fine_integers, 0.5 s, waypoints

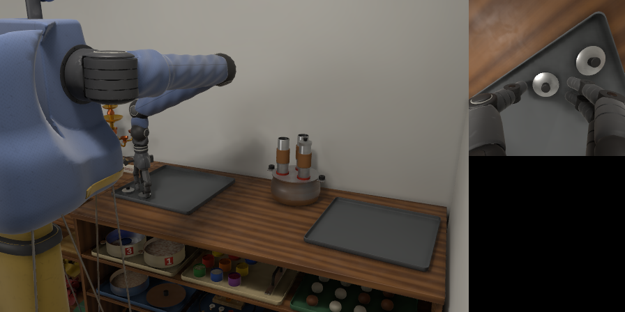R 622 134 39, 1 1 -100, 61 80 1, 74, tips 0 -49 176, 15 47 178, -15 48 178. Base. Camera -838 -1066 823, 84 43 -32, 46 -89 -1
62215,13373,3894,10035,29710,115,7387,0,-4875,17647,1517,4747,17799,-1517,4776,17827,0,0,0

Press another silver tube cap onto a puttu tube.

62178,13232,2414,9992,29694,334,5854,0,-3973,16436,1517,3895,16572,-1517,3919,16604,42,37,2
